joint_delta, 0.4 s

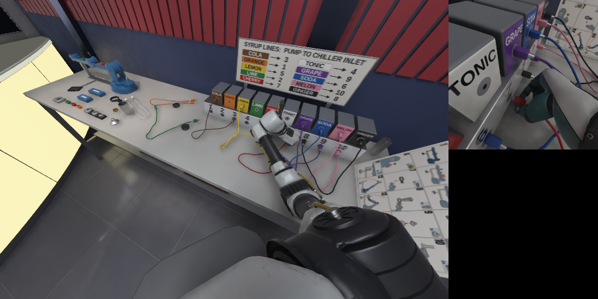R joints 23 29 79 -19 -104 131, 434 -577 42, 33 -35 -88, -74 -68 0, 2, tips 17 35 124, 16 59 125, 7 45 63, -10 43 55, -22 42 51. Torso joints 353. Base. Head -25 48. Camera 79 -38 600, 58 -28 -76, -42 -91 1

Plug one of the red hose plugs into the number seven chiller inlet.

R510501482499510499498t500518493i503482493m500500500r499501500l500500500 B500500500
